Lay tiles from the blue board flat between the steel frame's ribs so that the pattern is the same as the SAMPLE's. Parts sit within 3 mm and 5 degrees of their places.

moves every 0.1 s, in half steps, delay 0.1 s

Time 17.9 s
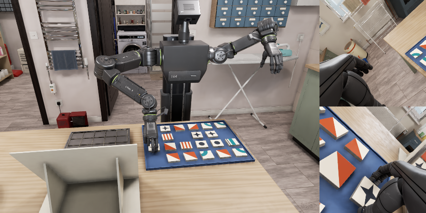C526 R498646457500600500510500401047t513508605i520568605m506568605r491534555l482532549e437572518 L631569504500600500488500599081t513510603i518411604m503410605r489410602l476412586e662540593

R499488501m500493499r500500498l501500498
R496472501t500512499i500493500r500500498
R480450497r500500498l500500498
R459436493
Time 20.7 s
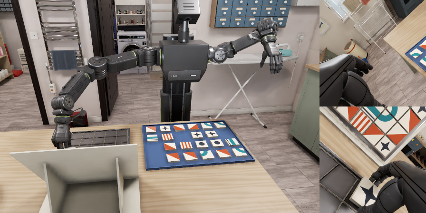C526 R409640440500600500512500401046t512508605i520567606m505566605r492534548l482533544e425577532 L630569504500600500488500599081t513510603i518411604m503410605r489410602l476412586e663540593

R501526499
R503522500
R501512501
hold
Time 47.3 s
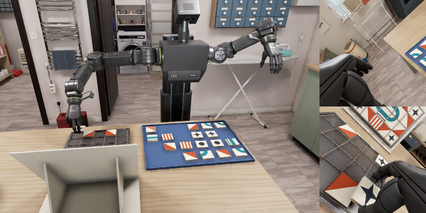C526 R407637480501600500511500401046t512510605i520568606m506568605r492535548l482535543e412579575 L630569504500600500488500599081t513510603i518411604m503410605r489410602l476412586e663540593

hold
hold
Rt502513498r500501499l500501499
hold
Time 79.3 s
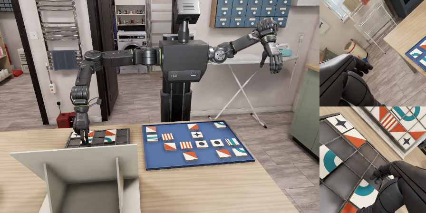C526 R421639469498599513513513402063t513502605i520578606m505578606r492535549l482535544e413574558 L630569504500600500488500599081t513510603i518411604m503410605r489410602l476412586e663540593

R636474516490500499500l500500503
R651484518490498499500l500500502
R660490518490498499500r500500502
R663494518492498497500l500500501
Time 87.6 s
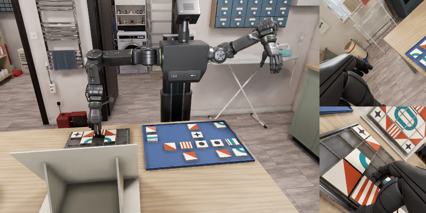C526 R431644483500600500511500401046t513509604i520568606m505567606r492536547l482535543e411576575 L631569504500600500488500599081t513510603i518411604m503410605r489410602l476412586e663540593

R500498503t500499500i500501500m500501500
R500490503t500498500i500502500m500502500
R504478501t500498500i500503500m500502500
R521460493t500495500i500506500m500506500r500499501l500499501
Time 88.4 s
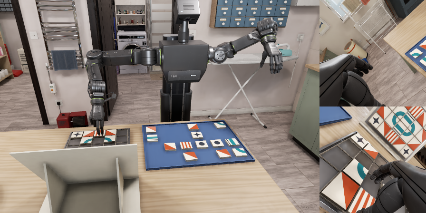C526 R438636480500600500510500401066t513500605i520579606m506579606r492535550l482534544e411575570 L630569504500600500488500599081t513510603i518411604m503410605r489410602l476412586e662540593

R646484467r500499504
R650490491499502499500r500500504l501500503
R649494515499502499500r500500502e519488412
R646498546499502499500l500500501e521490422
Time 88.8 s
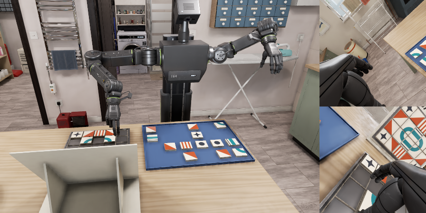C526 R461634475500600500509500400068t513499605i520579606m506580606r492534555l482533549e414573555 L631569504500600500488500599081t513510603i518411604m503410605r489410602l476412586e663540593

R642504570500504500500l500500501e524490428
R629510586e525496432
R613518590e528502432
R587534580e531510438
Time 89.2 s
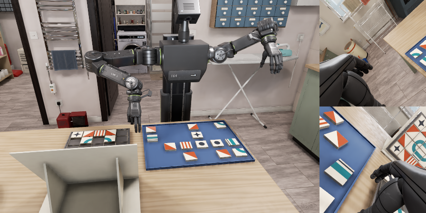C526 R483635485499600500507500400068t513499605i520579606m506580606r492534555l482533550e418572544 L631569504500600500488500599081t513510603i518411604m503410605r489410602l476412586e663540593

R562544562500502497500
R536538538
R517522520
hold
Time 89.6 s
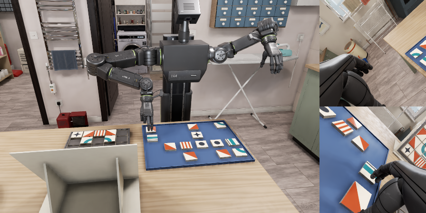C526 R494641495500600500507500400068t513499605i520579606m506580606r492534555l482533550e421575537 L631569504500600500488500599081t513510603i518411604m503410605r489410602l476412586e663540593

hold
hold
hold
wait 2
R497500500
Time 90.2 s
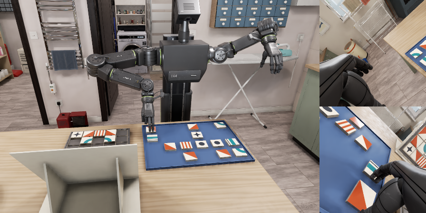C526 R494641495500600500507500400068t513499605i520579606m506580606r492534555l482533550e421575537 L631569504500600500488500599081t513510603i518411604m503410605r489410602l476412586e663540593

hold
hold
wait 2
R500516503t499506500i500495500m500495500
R500530503500498500500t499511500i500490500m500490500
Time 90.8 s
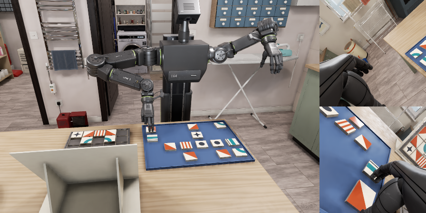C526 R494641495500600500507500400068t513499605i520579606m506580606r492534555l482533550e421575537 L631569504500600500488500599081t513510603i518411604m503410605r489410602l476412586e663540593

R500532503t500512500i500489500m500489500
R499524501t500502500i499500500m500499499
Rt500507500i500497500m500497499r500500499l500500499
Rt501511499i499496500m500496499r500500497l500500498
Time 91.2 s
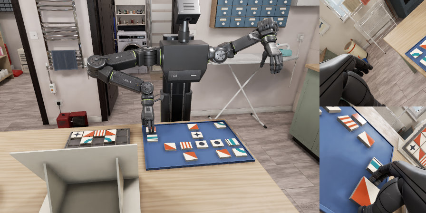C526 R494646495500600500507500400049t513509605i520570606m506570606r492534555l482533550e422576536 L631569504500600500488500599081t513510603i518411604m503410605r489410602l476412586e663540593

Rt501513498i500493499m500493499
Rt501511498i500493499m500493499l501500498
Rt500511499i500492499m500492499r500500498l501500498
R500498503r500500498
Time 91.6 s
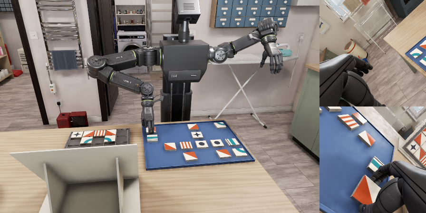C526 R494646495500600500507500400046t513512604i520570605m506570605r492534553l482533548e422577536 L631569504500600500488500599081t513510603i518411604m503410605r489410602l476412586e663540593

R500486503m499493499r500500498l500500498
R497470500t501513499i499494500r500500498l500500498
R484450493
R467438482500498500500m500495499r500500498l500500498
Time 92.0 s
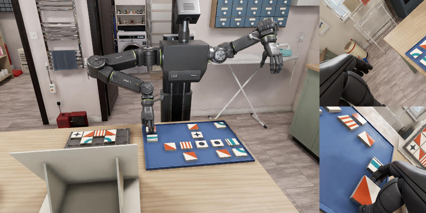C526 R493644495500600500507500400046t513511605i520569605m505569605r492533550l482533545e421576538 L631569504500600500488500599081t513510603i518411604m503410605r489410602l476412586e663540593

R439442465
R412454447500496500500
R395470435500496500500
R387482430499496501500t500512498m500494499r500501499l500501499
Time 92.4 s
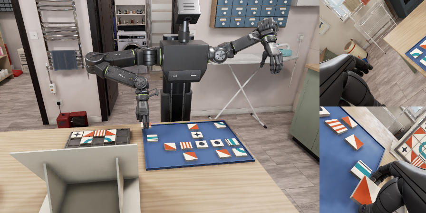C526 R486636490500600500508500400046t513511605i520569605m505569605r492533549l482533544e417573546 L631569504500600500488500599081t513510603i518411604m503410605r489410602l476412586e663540593

R384496430499496501500
R387508433
R408522445497498500500
R435532463497498500500r499501499l500501500
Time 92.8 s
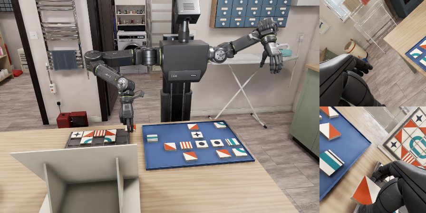C526 R465635477500600501511501401046t512511604i520569605m506569605r492534548l482534543e414574555 L631569504500600500488500599081t513510603i518411604m503410605r489410602l476412586e663540593

R465528482
hold
hold
R499500501
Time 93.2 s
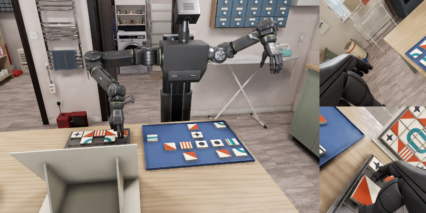C526 R459639473500600500512500401046t512511604i520569605m506569605r491535547l482535543e414574555 L631569504500600500488500599081t513510603i518411604m503410605r489410602l476412586e663540593

hold
hold
R500512503494498503500
R499524504487498504500
R500530506
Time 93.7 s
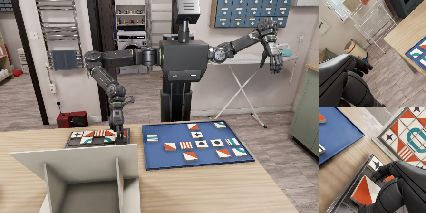C526 R459640473499600498512498401046t512511604i520569605m506569605r491535547l482535543e414574556 L631569504500600500488500599081t513510603i518411604m503410605r489410602l476412586e663540593

R499524504492498503500
hold
hold
R500500503500500500500
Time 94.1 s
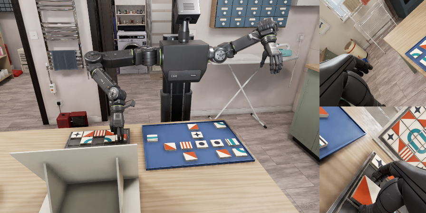C526 R459644473498600494513494401046t512511604i520569605m506569605r491535547l482535543e414575556 L631569504500600500488500599081t513510603i518411604m503410605r489410602l476412586e663540593

hold
hold
R499502501t501509500i500495500m500495500r500501500
Rt500503500i500498500m500498500
Rt500499500i500501500m500501500r500499500
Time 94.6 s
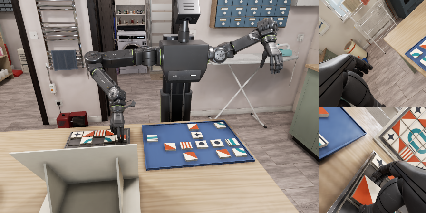C526 R459644473498600494513494401046t512511604i520569605m506569605r491535547l482535543e414575556 L631569504500600500488500599081t513510603i518411604m503410605r489410602l476412586e663540593

Rt500499500r500499500
R500492503t500498500i500502500m500502500
R504480501500498500500t500498500i500503500m500503500
R520460500506492497500t500493500i500506500m500506500r500500501l500499501
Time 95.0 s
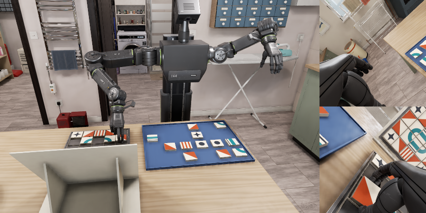C526 R459644474498600494513494401050t512509604i520571606m506571605r491535547l482535543e414575556 L631569504500600500488500599081t513510603i518411604m503410605r489410602l476412586e663540593

R542446497513482496500t500491500i500508500m500508500l500500502
R578446495513470496500i500506500m500506500r500499505l500499503
R607458494508460497500r500499504e520480438 Le500500500
R632472495503452500500l501498504
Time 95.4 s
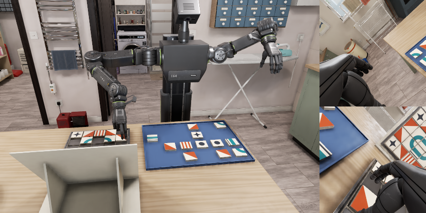C526 R464637473499600499521499402065t512501604i520578606m506578605r491534549l481535545e414574554 L631569504500600500488500599081t513510603i518411604m503410605r489410602l476412586e663540593

R646482495500450500500r500500502
R654488495500448500500r500500502l501499503
R657494495500448500500
R657496495501448499500r500500502e572482391
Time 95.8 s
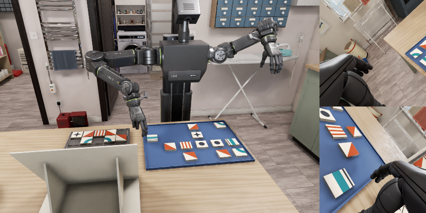C526 R486634472499600500546500411067t512499604i520579606m506579605r491533553l482533549e420571540 L631569504500600500488500599081t513510603i518411604m503410605r489410602l476412586e663540593

R658498497500448497500l500500501e586482391
R658496494500448497500t501500500
R660498495499450499500r500500501
R658498494499450499500
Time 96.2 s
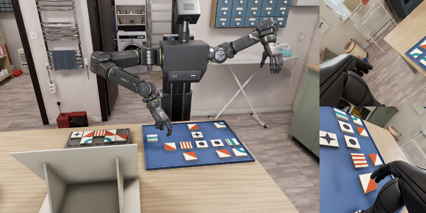C526 R515633471499600501572501431067t512499604i520579606m506579605r492533555l482533550e437567518 L631569504500600500488500599081t513510603i518411604m503410605r489410602l476412586e662540593

R658500497499450499500e618498415
R657500495500448497500e627502423
R658498494500448497500e631510433
R658500494500448497500e634522444
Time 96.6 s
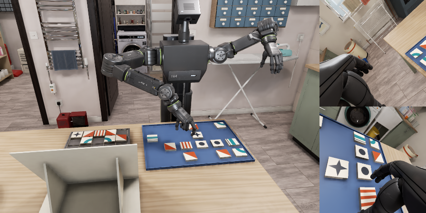C526 R540633470499600501589501454067t513499604i520579606m506579605r492533555l482533550e456567505 L631569504500600500488500599081t513510603i518411604m503410605r489410602l476412586e663540593

R660500495499450496500e640538453
R660504495497450497500e647544465
R657506495497450497500
R646510495499448499500
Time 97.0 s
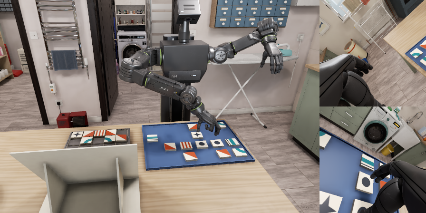C526 R566634468499600500598501481067t513499604i520579606m506579605r492533555l482533550e480573498 L631569504500600500488500599081t513510603i518411604m503410605r489410602l476412586e663540593

R629518495500450497500
R600534498500458497500
R571546500500470497500
R540540503
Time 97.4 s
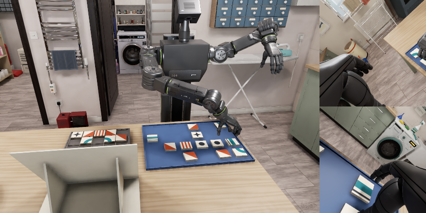C526 R585636468499600501600501505067t513499604i520579606m506579605r492533555l482533550e498580499 L631569504500600500488500599081t513510603i518411604m503410605r489410602l476412586e663540593

R516524501499492499500
hold
hold
hold
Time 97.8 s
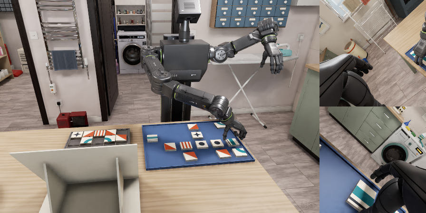C526 R590641468500600501599500513067t513499604i520579606m506579605r492533555l482533550e506585501 L631569504500600500488500599081t513510603i518411604m503410605r489410602l476412586e663540593

hold
R499514501t500506500i500496500m500494500
R499528501t500512500i500490500m500489500
R499532501t500512500i500489500m500488500
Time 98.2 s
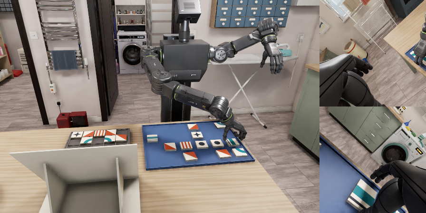C526 R590643467500600500599500513062t513502604i520577606m506577605r492533555l482533550e506586501 L631569504500600500488500599081t513510603i518411604m503410605r489410602l476412586e663540593

R499524501t500502500i500500499m500499500
Rt500507500i500498500m500497500r500501499l500500499
Rt500512499i500497500m499496499r500500497l501500498
Rt500513499i500494500m499494499
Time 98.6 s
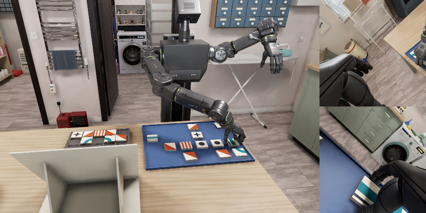C526 R590646467500600500599500513048t513510605i520571605m506570605r492534555l482533550e507588502 L631569504500600500488500599081t513510603i518411604m503410605r489410602l476412586e663540593

Rt500511499i500494500m499492499r500500498l501500498
Rt501511499i499493500r500500498l501500498
R497498500m500492499r500500498
R496486501r500500498l500500498
R493472501500502500500i500494499r500500498l500500498
R476450502499508499500e462464482
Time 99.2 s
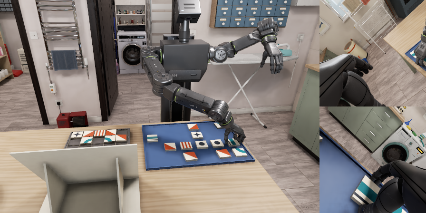C526 R590646467500600500599500513046t513511605i519569606m505569605r492534551l483533546e507588502 L631569504500600500488500599081t513510603i518411604m503410605r489410602l476412586e663540593

R452436503499516499500t500512498i500495499r500500498l500501498e428448476
R412440503500528500500e390440475
R380452505500538500500e361440484
R352468505501544501500r500501499l500501499e340444499
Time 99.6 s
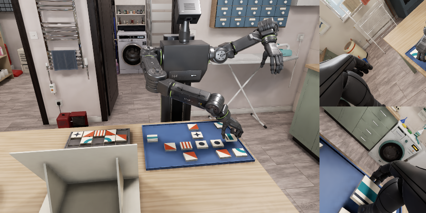C526 R585638467500600499600500506046t513511604i520569605m505569605r492533549l482533544e497581499 L631569504500600500488500599081t513510603i518411604m503410605r489410602l476412586e663540593

R336478506501546501500e337446513
R329486508503546500500e342450529
R326490508501548501500
R325494509503548503500r500501499l500501499
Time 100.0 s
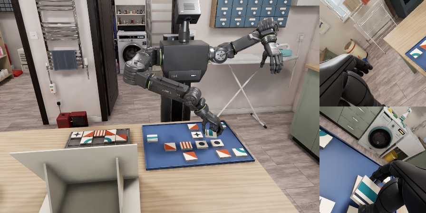C526 R557634467500600499598500478046t513511604i520569605m505569605r492534548l482534543e465570501 L631569504500600500488500599081t513510603i518411604m503410605r489410602l476412586e663540593

R323496508503548503500
R323498508504548504500
R323500505504548504500e379492582
R323498505504548504500e387494591
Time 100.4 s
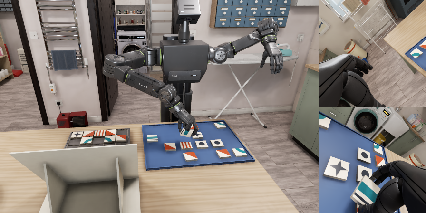C526 R529633468498600500588502453046t513511604i520569605m505569605r492535547l482535542e443567513 L631569504500600500488500599081t513510603i518411604m503410605r489410602l476412586e663540593

R323498505504548504500e394500598
R325498506504548504500e408504601
R325500506504548504500e417508604
R325502504506548506500
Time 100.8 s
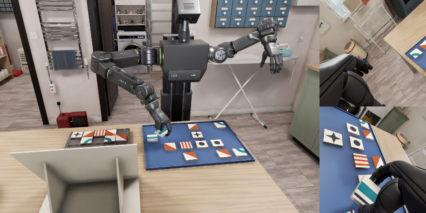C526 R501633469497600503573504431046t513511604i520569605m505569605r492535547l482535542e426568529 L631569504500600500488500599081t513510603i518411604m503410605r489410602l476412586e663541593

R325498504506548506500
R323500505506548506500
R323500505506548506500
R323502505507548504500
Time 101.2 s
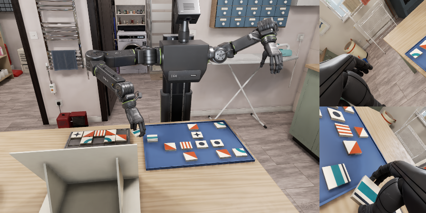C526 R473633469497600506552507415046t513511604i520569605m505569605r492535547l482535542e417571545 L631569504500600500488500599081t513510603i518411604m503410605r489410602l476412586e663540593

R326504505507548504500
R337508505507548504500
R354512505507546504500
R384520503506538503500
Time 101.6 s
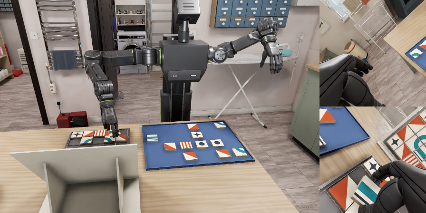C526 R446634469498599511528511405046t513511604i520569605m505569605r492535547l482535542e414573555 L631569504500600500488500599081t513510603i518411604m503410605r489410602l476412586e663540593

R415528503503530503500
R451524502503518503500
hold
hold
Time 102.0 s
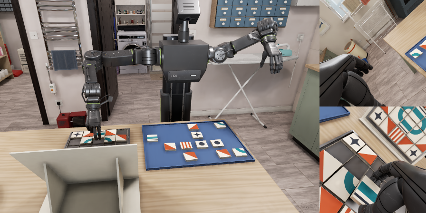C526 R433638470499599514513514402046t513511604i520569605m505569605r492535547l482535542e413573557 L630569504500600500488500599081t513510603i518411604m503410605r489410602l476412586e663540593

hold
R499498501
hold
R500506503
R500518506500498500500
